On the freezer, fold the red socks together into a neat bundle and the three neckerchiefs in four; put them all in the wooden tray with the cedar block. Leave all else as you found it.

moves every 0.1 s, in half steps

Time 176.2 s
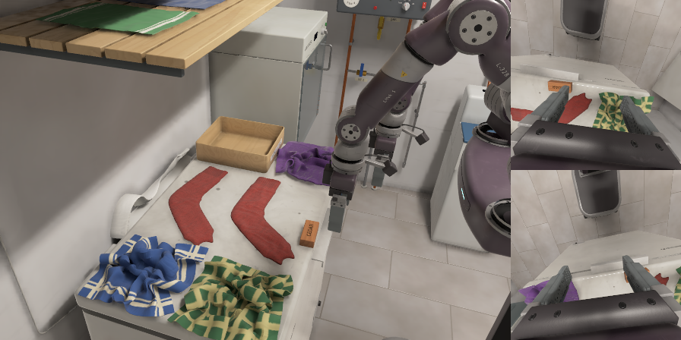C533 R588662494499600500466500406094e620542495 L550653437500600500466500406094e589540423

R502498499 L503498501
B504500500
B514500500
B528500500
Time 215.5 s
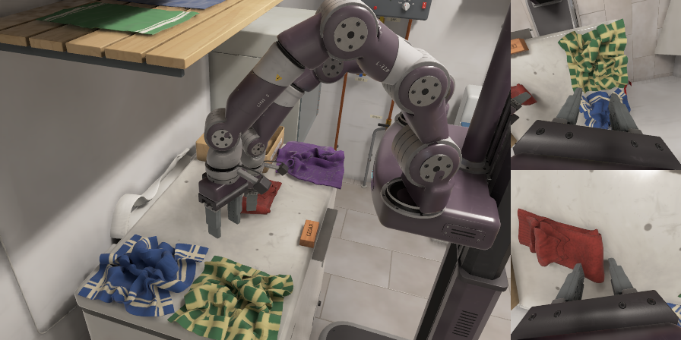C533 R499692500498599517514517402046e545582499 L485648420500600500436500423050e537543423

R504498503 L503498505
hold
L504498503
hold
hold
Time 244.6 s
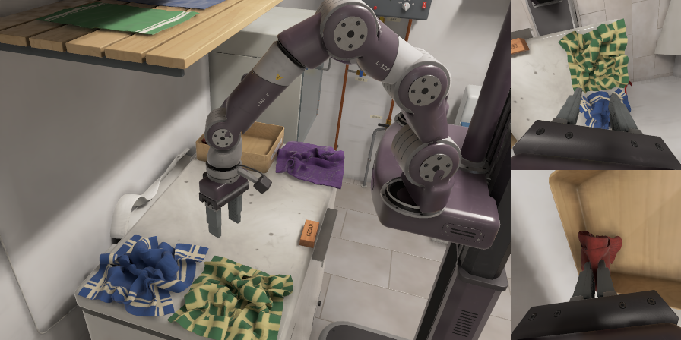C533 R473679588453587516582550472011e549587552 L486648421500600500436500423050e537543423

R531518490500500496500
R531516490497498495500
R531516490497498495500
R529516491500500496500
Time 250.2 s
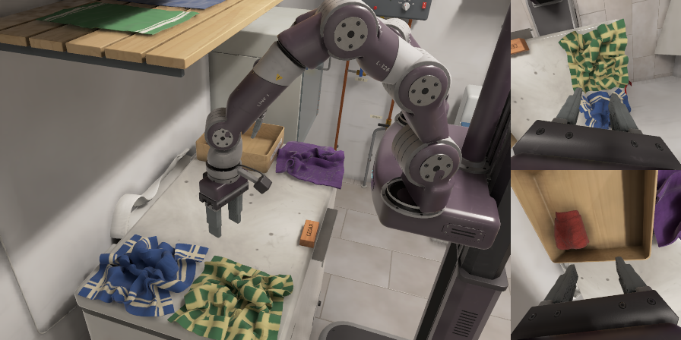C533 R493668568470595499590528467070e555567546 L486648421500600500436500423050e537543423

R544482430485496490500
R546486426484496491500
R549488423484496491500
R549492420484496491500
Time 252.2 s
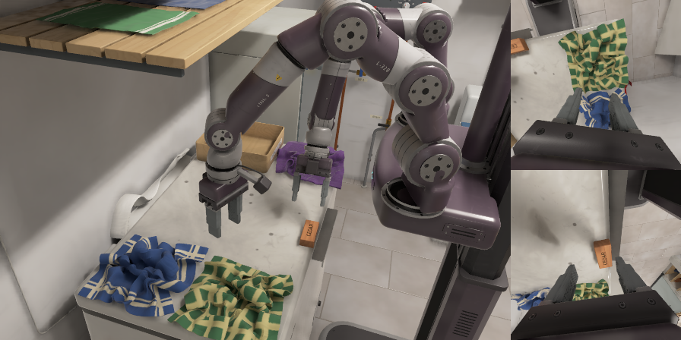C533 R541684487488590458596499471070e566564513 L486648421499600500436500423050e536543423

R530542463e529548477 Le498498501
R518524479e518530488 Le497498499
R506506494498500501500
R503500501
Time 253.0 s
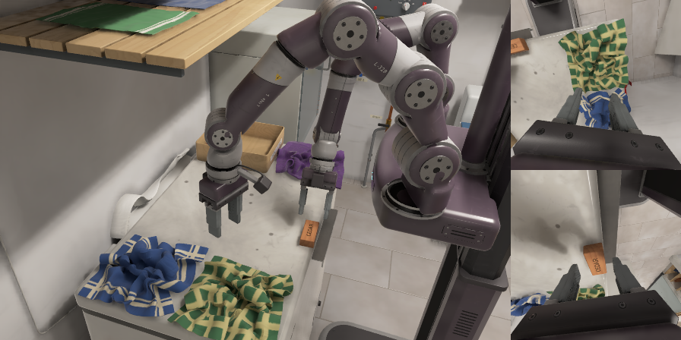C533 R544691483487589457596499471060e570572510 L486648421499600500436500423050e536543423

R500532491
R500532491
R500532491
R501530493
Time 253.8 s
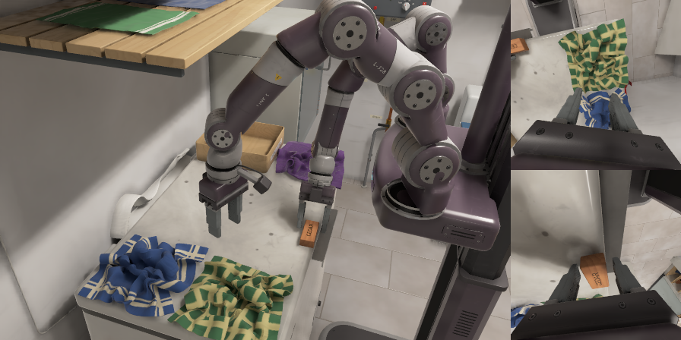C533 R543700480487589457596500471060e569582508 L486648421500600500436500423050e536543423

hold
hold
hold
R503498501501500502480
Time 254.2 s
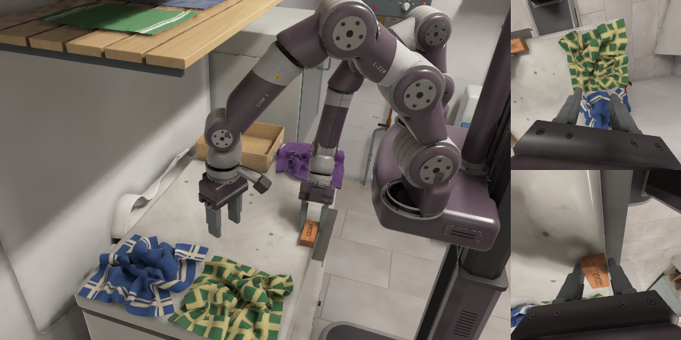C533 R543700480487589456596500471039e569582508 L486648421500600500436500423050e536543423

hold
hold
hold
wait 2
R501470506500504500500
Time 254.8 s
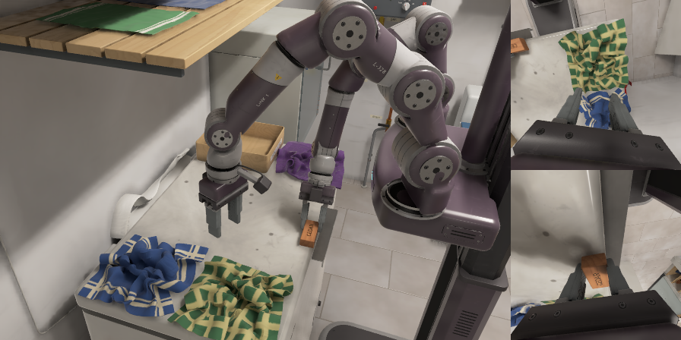C533 R543699480487589457596500470039e570582508 L485648421500600500436500423050e536543423

R499442510500508500500
R498434513500508500500
R496438518499510498500
R493444524499514498500
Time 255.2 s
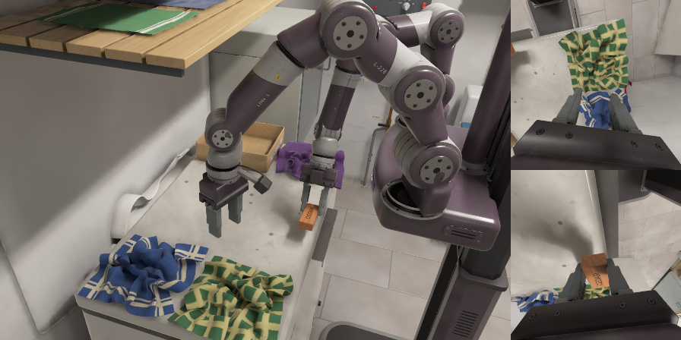C533 R542686483483589458593500463039e573570510 L486648421500600500436500423050e536543423

R491452530500518500500
R487456539500522500500
R486458549500524500500
R484460562502526499500
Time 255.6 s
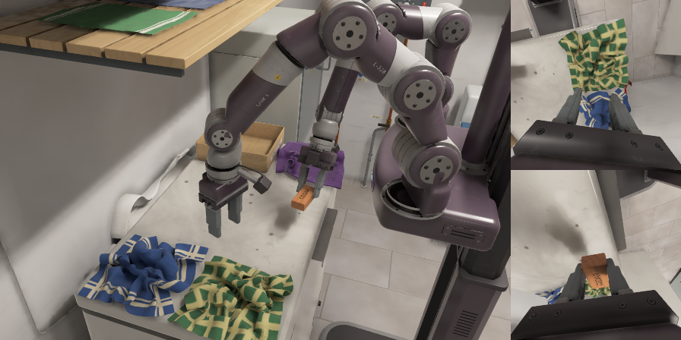C533 R539676493476589461585500448039e578561514 L486648421500600500436500423050e536543423

R480462571502526499500
R476464580500528500500
R475466587500528500500
R473468592500530500500
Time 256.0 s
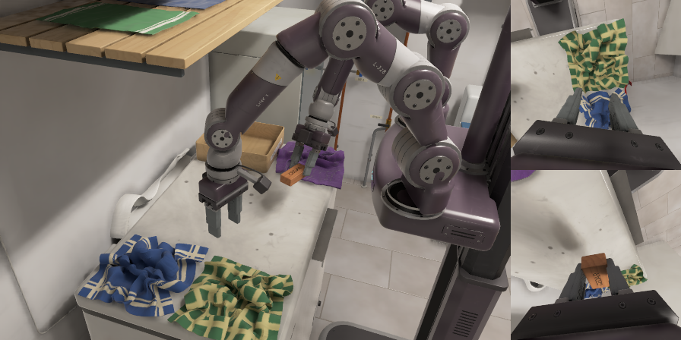C533 R533668511469589466573499431039e579555522 L486648421500600500436500423050e536543423

R471472596503530501500
R469478597503530501500
R466484596502530499500
R465490595502532499500
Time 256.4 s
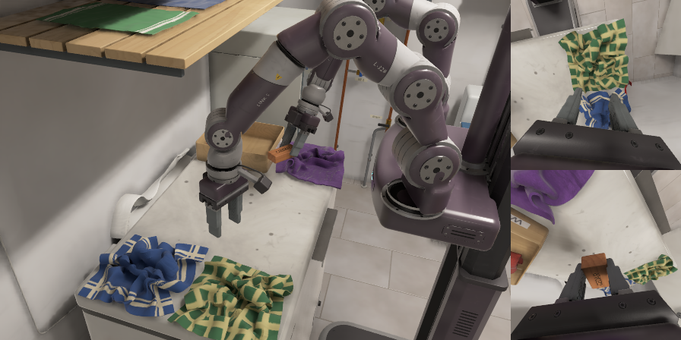C533 R526664532463589474555499417039e578552531 L486648421499600500436500423050e536543423

R465494590501532502500
R463496591501530502500
R464500593503530501500
R462500596503530501500
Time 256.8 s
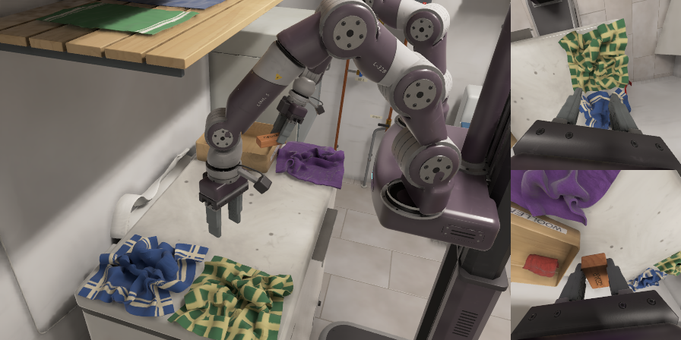C533 R519664552458589484535499406039e575554540 L486648421499600500436500423050e536543423

R458500598501532502500
R459502596500532500500
R458502594503530501500
R457502592503530501500
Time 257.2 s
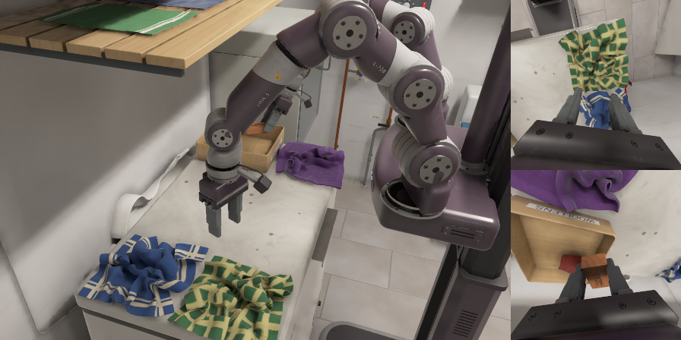C533 R509665573456589494513499401039e570558549 L486648421499600500436500423050e536543423

R456502590501530502500
R455502584501530502500
R456504577503528501500
R456504570503528501500
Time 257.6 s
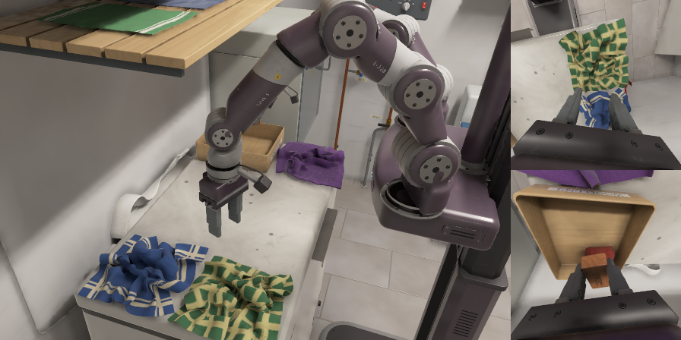C533 R500667590456590503492499400039e565565556 L486648421499600500436500423050e536543423

R459504562503528501500
R460506552501526502500
R461510545501522502500
R461522537501516502500
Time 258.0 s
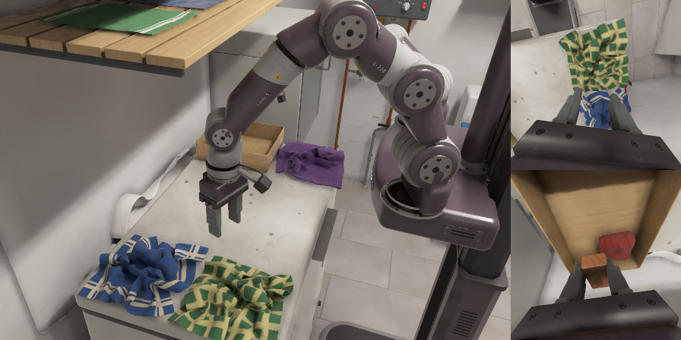C533 R491669601457590511474499403039e560574560 L486648421499600500436500423050e536543423

R463534532503510501500
R467548527503506501500
R468558525501506502500
R470560521
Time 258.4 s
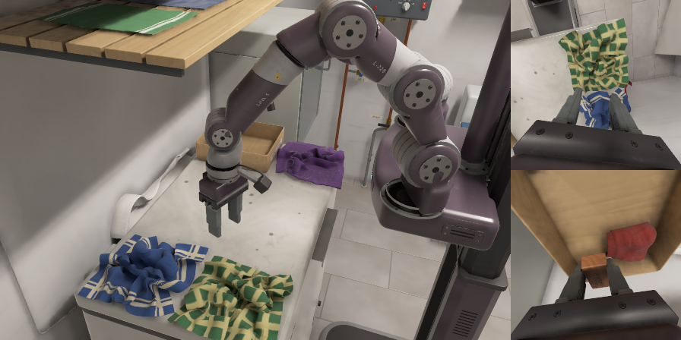C533 R483681608458590513469500405039e555590563 L486648421499600500436500423050e536543423

R474556515501504502500
R484532509
hold
R501498497
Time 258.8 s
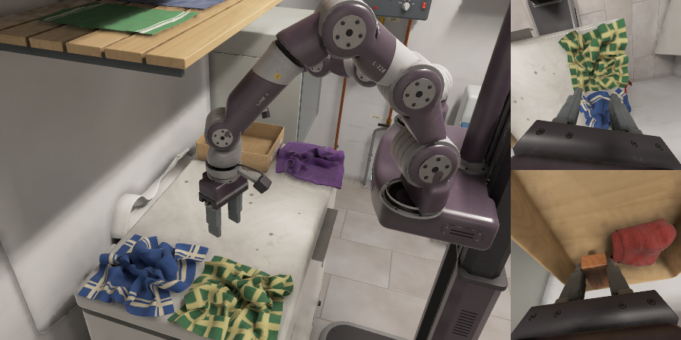C533 R480687609458589514468500405039e554603563 L486648421499600500436500423050e536542423

hold
hold
R502498499
R502506499
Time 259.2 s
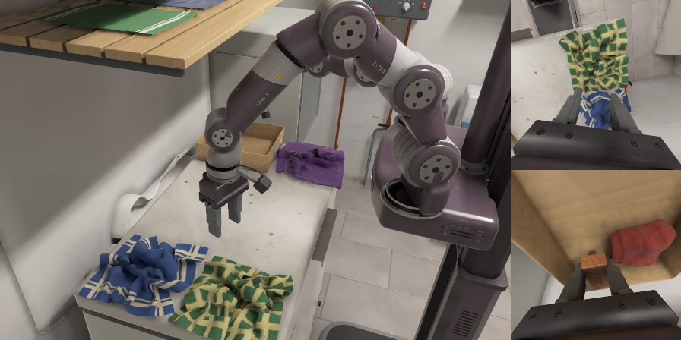C533 R480687609458589514468500405039e554603563 L486648421500600500436500423050e536543423

R500524500501502502500
R499536503
R501538502
R500528500501500502500
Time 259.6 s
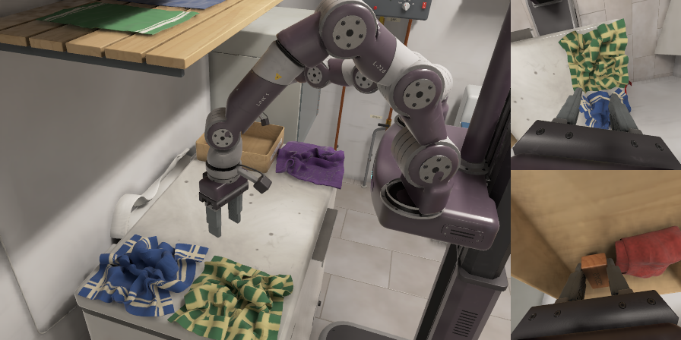C533 R480695610457589515467500406039e554612563 L486648421500600500436500423050e536543423

hold
hold
R504496498
R504498498
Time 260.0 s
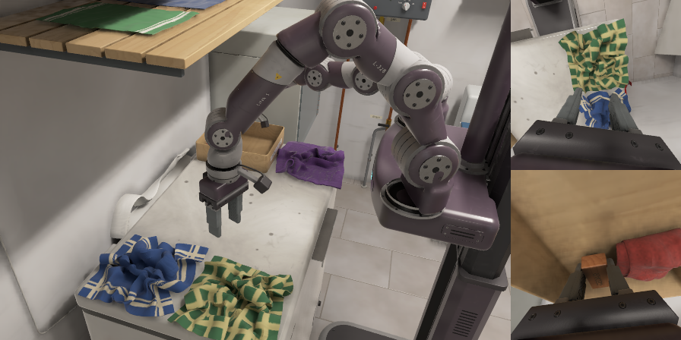C533 R480696610457589515467500406039e554614563 L486648421499600500436500423050e536542423

hold
hold
R504500498
R504504498
R502506499
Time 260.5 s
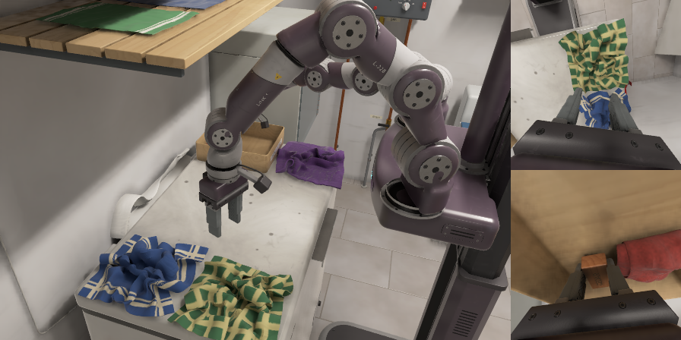C533 R480697610457589515467500406039e554615563 L486648421500600500436500423050e536543423

R502506499
R504506498
R504506498
R504506498
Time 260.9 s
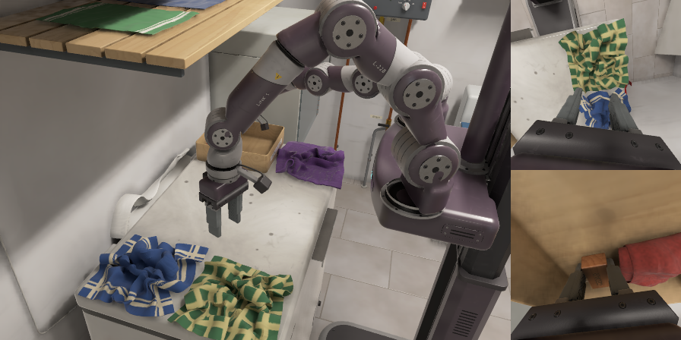C533 R480699610457589515467500406039e555618562 L486648421500600500436500423050e536542423

R504506498e504532495
R504496498e500502500
hold
hold
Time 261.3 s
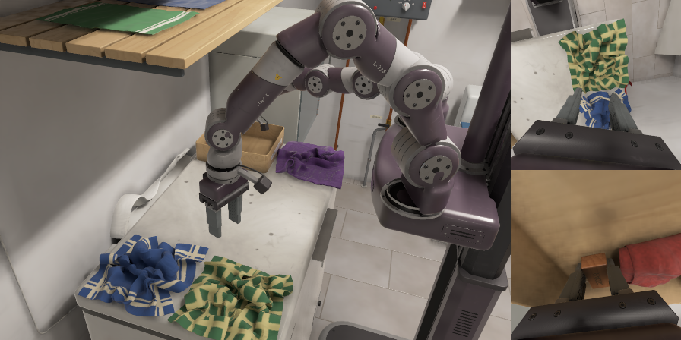C533 R480699610457589515467500406039e555619562 L486649421500600500436500423050e536543423

hold
hold
hold
hold
R504498498500500500515
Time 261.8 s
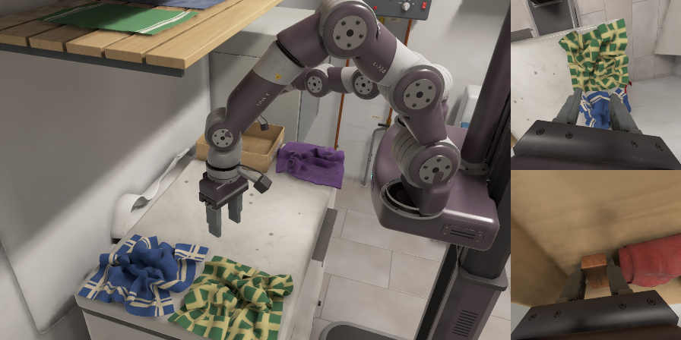C533 R480699610457589515467500406041e555619562 L486648421499600500436500423050e536543423

hold
hold
R503494496
R507486496
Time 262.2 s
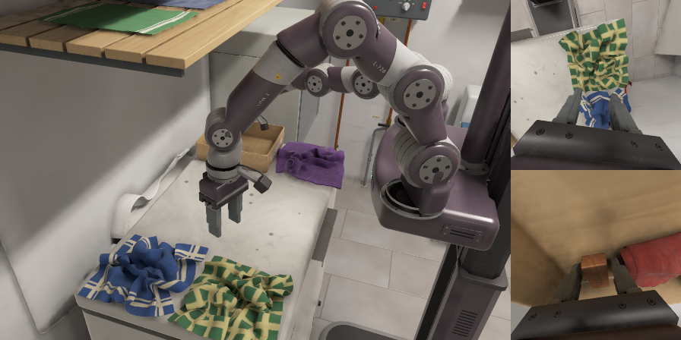C533 R480698610457589515467500406054e555618562 L486648421500600500436500423050e536543423

R511474494
R518454492
R525438488499500498500
R535426485497500495500
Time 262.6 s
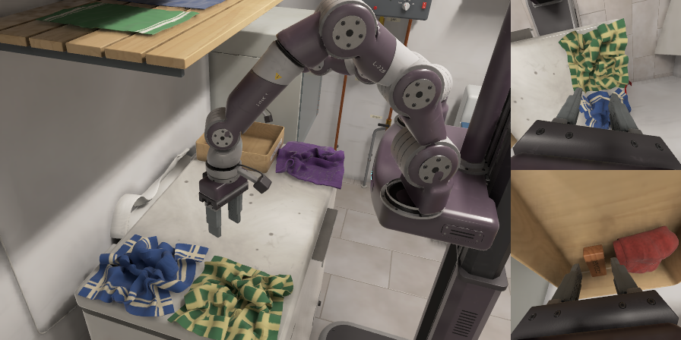C533 R484688608457589515467500406054e554601563 L486648421500600500436500423050e536543423

R546424484495500491500
R557424482496500489500
R559434483496500489500
R539460488495500491500
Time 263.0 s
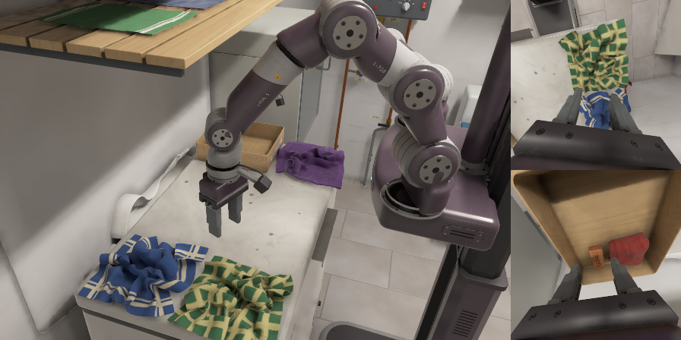C533 R495673605463592513467500406054e559580562 L486648421500600500436500423050e536543423

R516486496
hold
hold
hold
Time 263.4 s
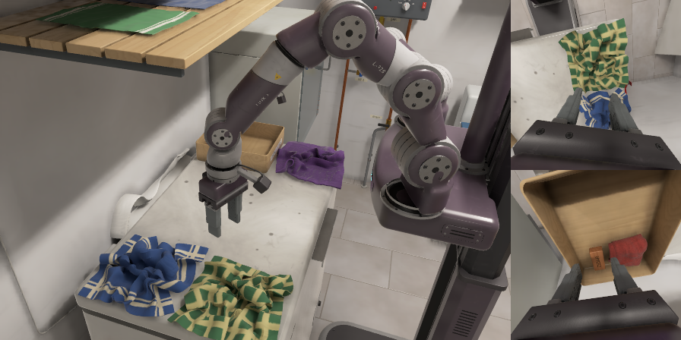C533 R495673605465593512467499406054e559578562 L485648421500600500436500423050e536543423

hold
hold
hold
hold
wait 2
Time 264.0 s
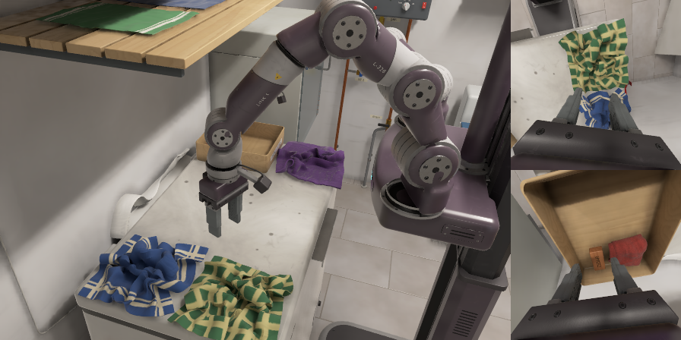C533 R495673605465593512467499406054e559578562 L486648421500600500436500423050e536543423

R502494499 L502496499
R502486499e497490499 L502486499e498490501
R502472499e497476499 L502472499e497474499
R502460499e499464498 L504460498e497462499
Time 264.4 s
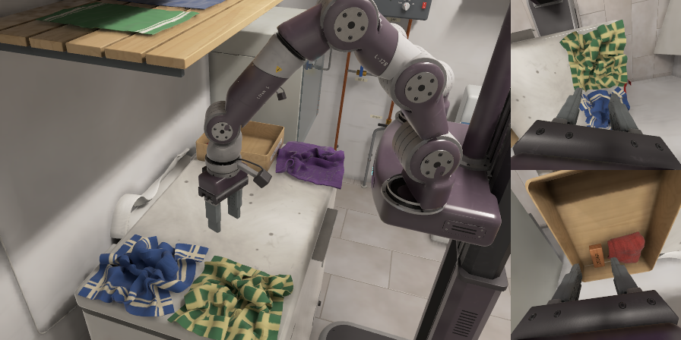C533 R495669605465593512467499406054e559575562 L486644421499600500436500423050e536540423

R504450498e499456498 L504452498e500456500
R504444498e501452497 L502444499e503454501
R502452499e499458498 L502452499e500458500
R502456499e497462499 L502458499e498460501
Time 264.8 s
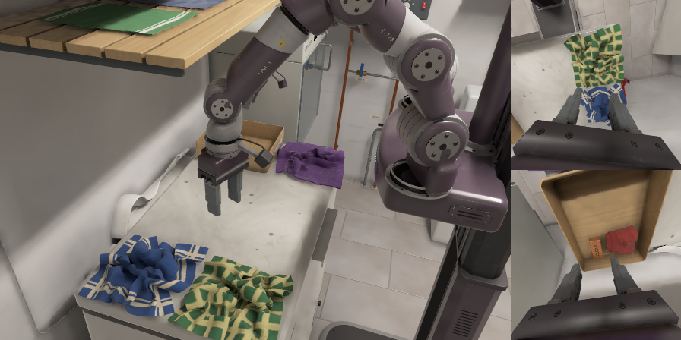C533 R495658605465593512467499406054e560565562 L486633421499600500436500423050e537530423

R502460499e497462499 L502460499e496462500
R502456499e499460498 L502456499e498460501
R504458498e499462498 L502458499e498460501
R504458498e499464498 L504460500e496462502
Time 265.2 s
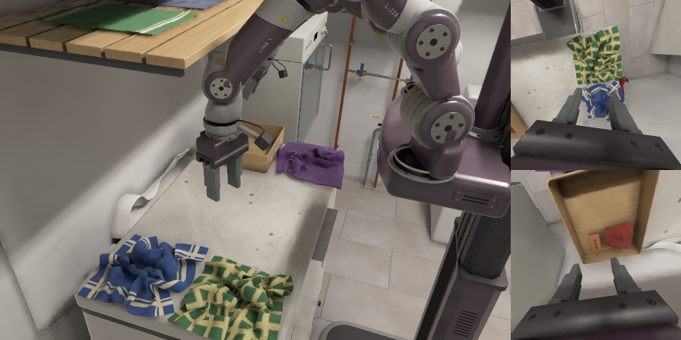C533 R495649604465593512467499406054e560555561 L486624421499600500436500423050e537520423

R502462499e498466501 L504464498e496464500
R500470500e496472502 L502472499e491468500
hold
R501502497 L498488501
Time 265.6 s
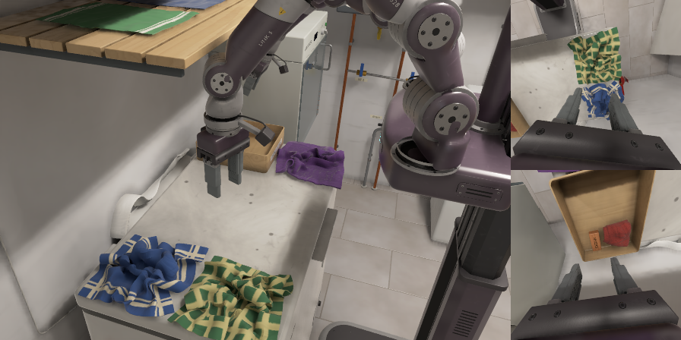C533 R495646604465593512467499406054e559552562 L486623421500600500436500423050e536517423

hold
R504496498
hold
hold
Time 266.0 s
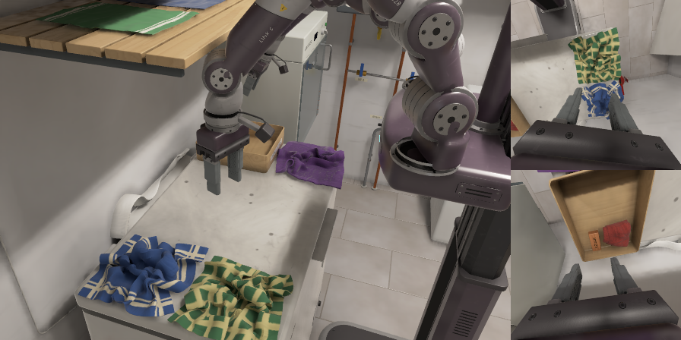C533 R495646604465593512467499406054e560551561 L486621421500600500436500423050e537516423

B500496500
B500484500
B500469500
R505504513
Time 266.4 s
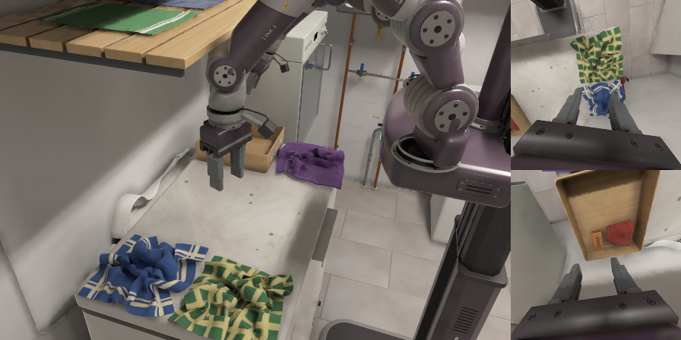C533 R497646608465593511467499406054e560551564 L487621424499600500436500423050e538516426

hold
hold
hold
R501498497
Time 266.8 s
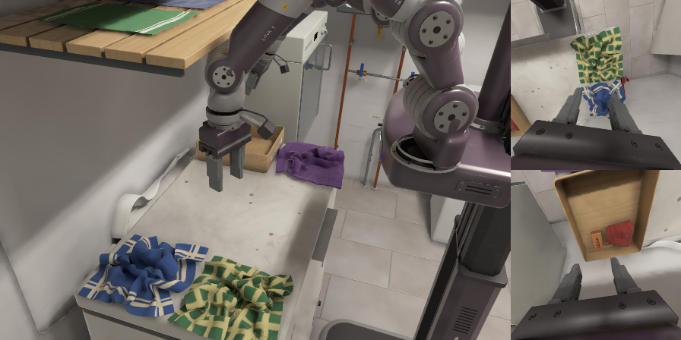C533 R496646606465593512467499406054e560552564 L487621423500600500436500423050e538516426

hold
hold
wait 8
R505500502 L505500504500500500505
R519502510497500499500 L514508522502498499500
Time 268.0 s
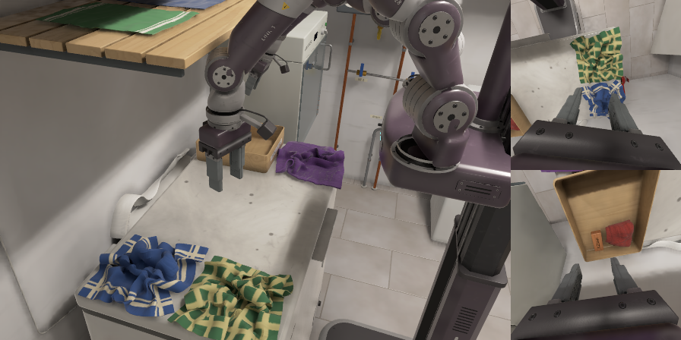C533 R497646606465593512467499406054e560552564 L487621424500600500436500423055e538516426

R535504517495500498500 L527516540504498498500
R546504520495498498500 L536520549505496497500
R548506521495498498500 L539520554505496497500
R550506520494498497500 L540524556505496497500
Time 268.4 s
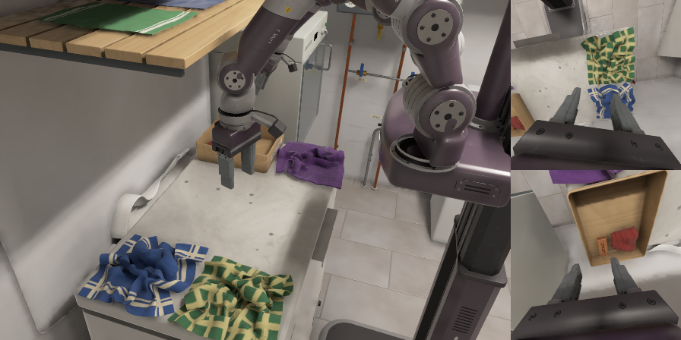C533 R505648611466594508468496405054e565551568 L493626434501600503438503421055e539516430

R552508519494498497500 L540526556506496494500
R552510519494500497500 L539526558506496494500
R552512519492500498500 L543530561507496496500
R556514519492498498500 L546530562507496496500
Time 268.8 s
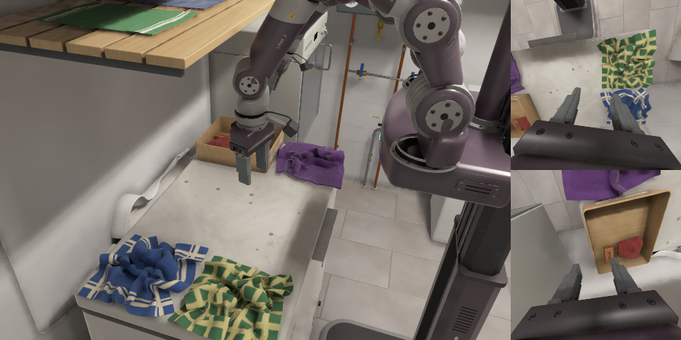C533 R515650615468595503468492405054e570552573 L501631446504600506441508420055e539518436

R557512516492498498500 L546530563509496495500
R560514513493498495500 L546532563509494495500
R558516509493498495500 L546534563507494496500
R556516506492498498500 L547534565509496495500
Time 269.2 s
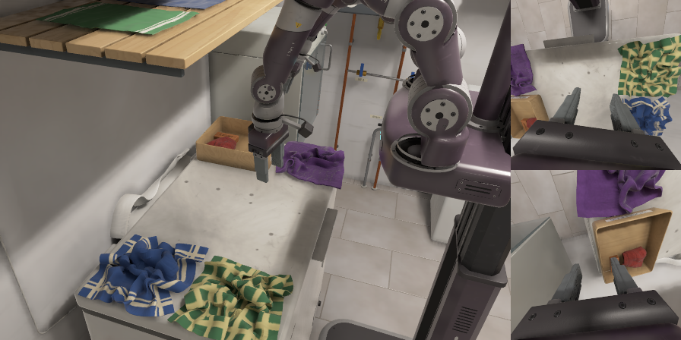C533 R529654619471595496470486406054e576554578 L512640462507599512445514418055e538521444

R557516503492498498500 L547534565509496495500
R556516499493500495500 L549536564509494495500
R556518494491500496500 L552538565509494495500
R553518489489498497500 L549536564509496495500
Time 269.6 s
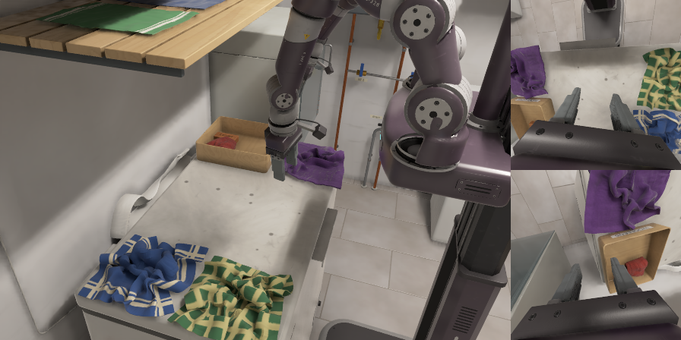C533 R541659620473596489470481406054e582555582 L522648477510598517449520417055e539527454

R554518486489498497500 L549536564509496495500
R553520484490498499500 L549536564511494494500
R550522484488498500500 L548538562511494496500
R551522481486498499500 L548538562511492496500
